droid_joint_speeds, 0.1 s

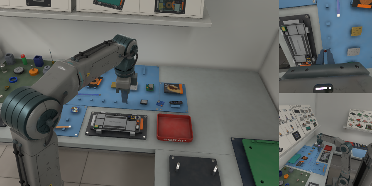R joints 23 4 -15 94 1 82 -118, 397 -248 46, 0 0 -100, 99 -17 0, 10. Torso joints 159. Base. Camera -253 -221 666, 73 -9 -67, -10 -99 3

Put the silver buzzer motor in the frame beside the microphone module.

[-0.08, -0.54, 0.07, 0.48, -0.14, 0.04, 0.17, 0.93, 0.000, 0.000, 0.000, 0.00]
